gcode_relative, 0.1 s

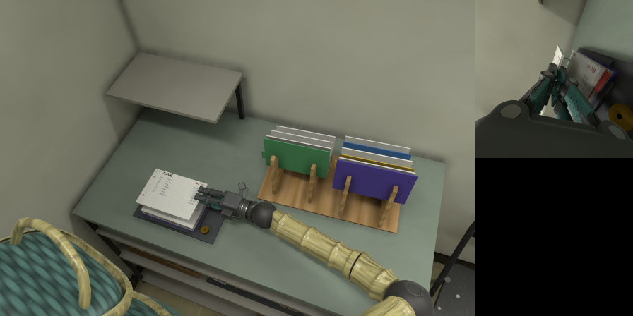R 612 193 95, -1 100 2, 0 2 -100, 3. Base. Camera 91 -293 1213, 51 31 -80, 39 -92 -11

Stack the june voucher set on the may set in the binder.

G91 G1 X-0.3 Y-0.3 Z-2.2 A0.0 B0.0 C0.0 S0.0
